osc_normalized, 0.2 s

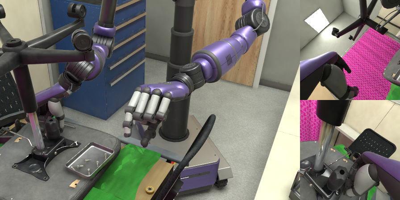R 438 -772 748, 10 -6 -99, -47 -88 0, 4, tips 29 60 196, 32 105 198, 10 76 130, -17 70 116, -37 68 104. L 812 -475 946, 55 -51 -66, -26 64 -72, 45, tips 27 -33 218, 27 -131 220, 11 -76 130, -17 -70 116, -37 -68 104. Camera 1647 -705 1605, -81 26 -52, 29 96 2

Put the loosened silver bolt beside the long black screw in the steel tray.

[-0.003, -0.001, -0.039, 0.000, 0.000, 0.000, 0.95, 0.000, 0.000, 0.000, 0.000, 0.000, 0.000, -0.007, 0.000, 0.000, 0.000, 0.000, 0.000, 0.000, 0.000, 0.000, 0.000, 0.000, 0.000, 0.000, 0.000, 0.000, 0.47, 0.000, 0.000, 0.000, 0.000, 0.000, 0.000, 0.000, 0.000, 0.000, 0.000, 0.000, 0.000, 0.000, 0.000, 0.000]
